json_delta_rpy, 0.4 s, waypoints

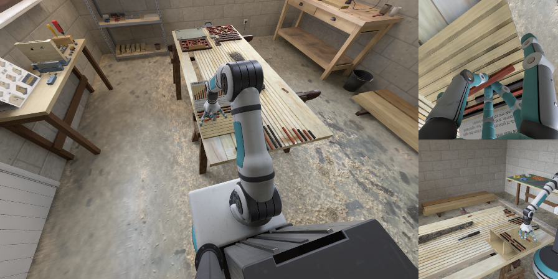R 657 -22 809, 0 0 -100, 99 12 0, 11, tips 0 -14 146, 91 -29 145, 8 11 145, -8 11 145, -97 -31 142. Base. Head -15 56. Camera 12 169 1538, 54 -14 -83, -26 -97 0

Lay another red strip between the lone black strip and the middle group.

{"arm": {"position": {"x": -66.8, "y": -49.5, "z": 5.7}, "rotation": {"roll": -1.1, "pitch": -0.3, "yaw": 17.2}, "grip": 0.00, "thumb": {"thumb_x": 0.0, "thumb_y": 7.6, "thumb_z": -4.8}, "index": {"index_x": -0.6, "index_y": 0.1, "index_z": 0.1}, "middle": {"middle_x": -2.4, "middle_y": -6.5, "middle_z": -3.1}, "ring": {"ring_x": 2.5, "ring_y": -5.9, "ring_z": -3.1}, "little": {"little_x": -2.5, "little_y": -0.8, "little_z": -1.8}}, "base": {"forward": 0.2, "left": 0.1, "turn_left": 0.0}, "head": {"pan": 0.2, "tilt": 0.0}}
